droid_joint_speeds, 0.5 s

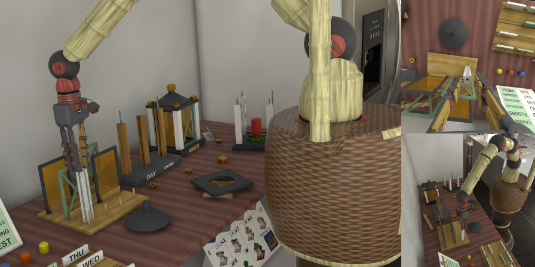R joints -31 39 25 68 0 47 19, 631 361 204, 0 0 -100, -21 98 0, 35. Torso joints 425. Base. Camera -476 1175 697, 60 -74 -31, -79 -61 -7

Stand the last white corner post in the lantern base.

[0.01, 0.20, 0.05, -0.09, 0.02, -0.16, -0.02, 0.74, 0.000, 0.000, 0.000, 0.000]
